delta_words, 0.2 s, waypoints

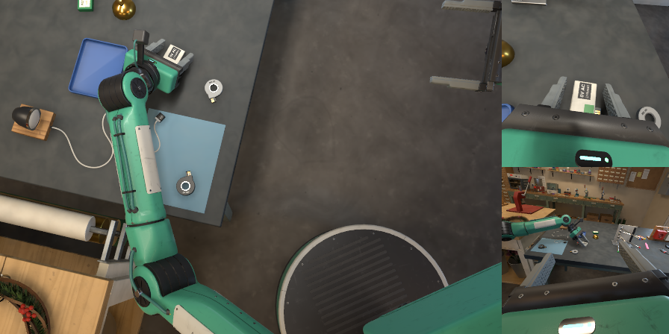R 315 759 340, -98 12 16, 12 -28 95, 110. L -170 1037 442, 35 65 67, 89 -1 -46, 62. Camera 1933, 0 98 17, 100 0 0

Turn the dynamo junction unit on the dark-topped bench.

R left 13 down 8 away 6 tipnear 1 ccw 1 tipright 1 L left 1 down 1 away 1 close 40
